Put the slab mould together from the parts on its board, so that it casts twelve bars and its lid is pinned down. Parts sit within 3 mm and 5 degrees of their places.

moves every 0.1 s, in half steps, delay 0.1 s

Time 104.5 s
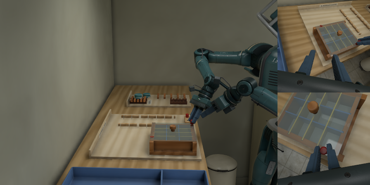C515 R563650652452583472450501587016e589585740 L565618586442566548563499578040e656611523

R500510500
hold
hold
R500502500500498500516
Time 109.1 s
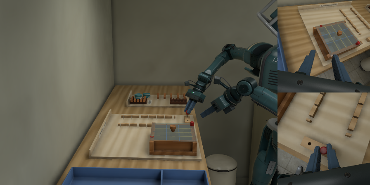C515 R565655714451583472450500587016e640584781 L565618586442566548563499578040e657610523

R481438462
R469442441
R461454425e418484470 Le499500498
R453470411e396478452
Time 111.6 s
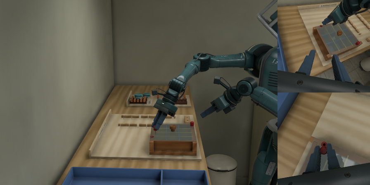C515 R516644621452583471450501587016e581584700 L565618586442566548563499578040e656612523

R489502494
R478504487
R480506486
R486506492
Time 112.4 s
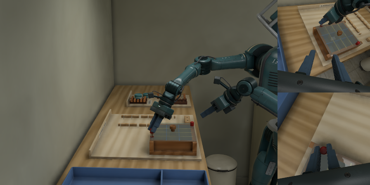C515 R512647619452583471450501587016e582587694 L565618586442566548563499578040e656611523

R500518500
R500516500
R500512500
hold
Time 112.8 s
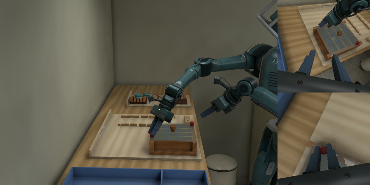C515 R512651619452583471450501587016e582590694 L565618586442566548563499578040e656611523

hold
R500500500499500498516
hold
R500500500500500500500
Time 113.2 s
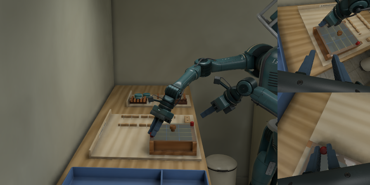C515 R512651619453583471450502587020e582590694 L565618586442566548563499578040e656611523

hold
R501494502500500500528
R501474502
R508452503
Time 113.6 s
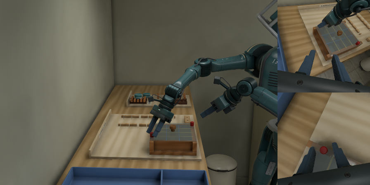C515 R512649619453583471450502587049e582589694 L565618586442566548563499578040e656612523

R527436515
R548430529e495442564
R559430537e499436569
R562436538e504446565
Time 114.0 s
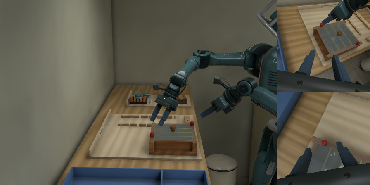C515 R521634624452583471450502587060e581577706 L565618586442566548563499578040e656611523

R553452531e506466554
R536464521
R519482510
R505496502500500500500
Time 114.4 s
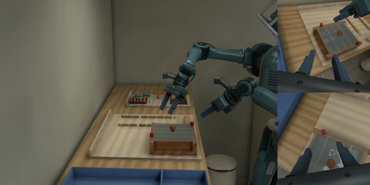C515 R530626629452583471450501587060e582571715 L565618586442566548563499578040e656611523

hold
hold
hold
hold
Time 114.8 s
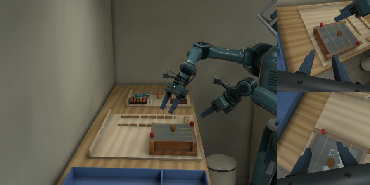C515 R530626629452583471450501587060e582571715 L565618586442566548563499578040e656611523

hold
hold
hold
hold
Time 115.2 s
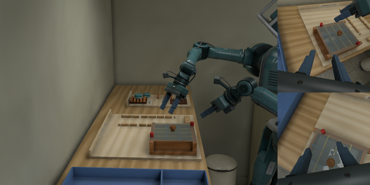C515 R530626629452583471450501587060e582571715 L565618586442566548563499578040e656611523

done
